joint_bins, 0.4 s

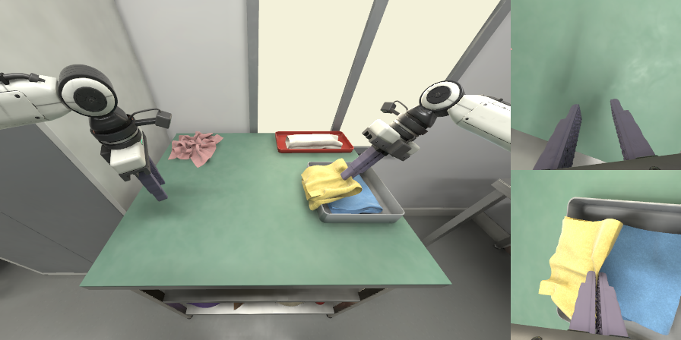R joints 84 57 -79 79 111 -85 22, 522 -281 88, 0 46 -89, 0 -89 -46, 3. L joints 110 55 -104 110 97 -86 -9, 452 255 109, 10 0 -99, -89 -45 -9, 42. Torso joints 301. Base. Head 0 43. Camera 153 0 455, 73 0 -68, 0 -100 0

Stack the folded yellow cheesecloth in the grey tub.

109 136 136 98 148 127 84 10 128 128 128 128 128 128 128 84 128 128 128 128 128 128
